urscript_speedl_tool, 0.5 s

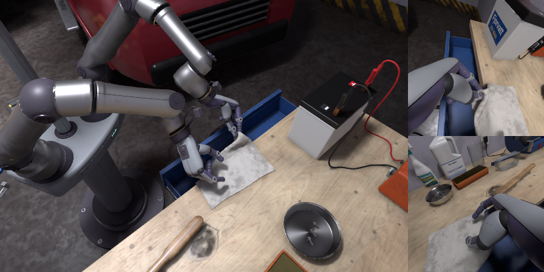R 36 700 396, 72 69 7, -8 18 -98, 26, tips 17 18 137, 25 84 138, 6 37 98, -11 31 88. L 103 709 547, 32 64 -70, -69 -36 -63, 0, tips 16 -40 138, 23 -55 138, 6 -32 81, -11 -28 70. Camera 1654, -1 80 60, 100 2 0

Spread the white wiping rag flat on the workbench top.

speedl(in_tool([0.021, 0.014, 0.094, 0.13, -0.10, -0.33]), a=5) # right
rq_move(192) # right
set_thumb([0.000, 0.000, 0.000]) # right
set_index([0.000, 0.000, 0.000]) # right
set_middle([0.000, 0.000, 0.000]) # right
set_ring([0.000, 0.000, 0.000]) # right
speedl(in_tool([0.000, 0.000, 0.000, 0.00, 0.00, 0.00]), a=5) # left
rq_move(254) # left
set_thumb([0.000, 0.000, 0.000]) # left
set_index([0.000, 0.000, 0.000]) # left
set_middle([0.000, 0.000, 0.000]) # left
set_ring([0.000, 0.000, 0.000]) # left
